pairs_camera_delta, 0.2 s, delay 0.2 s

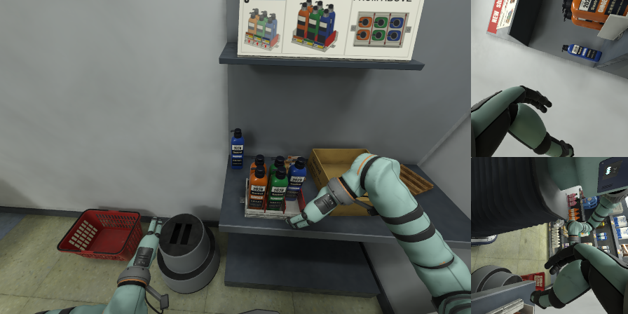R 167 158 482, -28 42 86, -80 39 -45, 40, tips 13 13 105, 18 66 105, 4 66 105. L -235 226 524, -30 3 95, -23 97 -10, 65, tips 12 0 104, 18 -78 105, 3 -78 105. Base. Head -11 38. Camera 1437, 1 -75 -67

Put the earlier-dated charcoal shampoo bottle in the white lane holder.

R: position x=-3 y=+0 z=-1 rotation rx=+0.0 ry=+0.1 rz=-0.2 grip=-1 thumb thumb_x=+0 thumb_y=+0 thumb_z=+0 index index_x=+0 index_y=+0 index_z=+0 middle middle_x=+0 middle_y=+0 middle_z=+0 | L: position x=-3 y=+1 z=+0 rotation rx=+0.0 ry=+0.1 rz=-0.1 grip=+1 thumb thumb_x=+0 thumb_y=+0 thumb_z=+0 index index_x=+0 index_y=+0 index_z=+0 middle middle_x=+0 middle_y=+0 middle_z=+0 | base forward=+2 left=-13 turn_left=-2.2
